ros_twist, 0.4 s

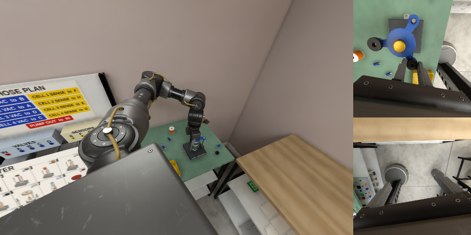R 421 -471 1320, 0 0 -100, 0 -100 0, 110. L 444 411 1030, 0 0 -100, -40 -92 0, 26. Head 56 41. Camera 97 71 1634, 42 63 -65, 83 -56 0

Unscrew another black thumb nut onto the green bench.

right_twist: {linear: {x: 0.000, y: 0.000, z: 0.000}, angular: {x: 0.00, y: 0.00, z: 0.00}}
right_gripper: {position: 0.110}
left_twist: {linear: {x: -0.001, y: -0.001, z: 0.000}, angular: {x: 0.00, y: 0.00, z: 1.12}}
left_gripper: {position: 0.036}
head: {pan: 0.00, tilt: 0.00}
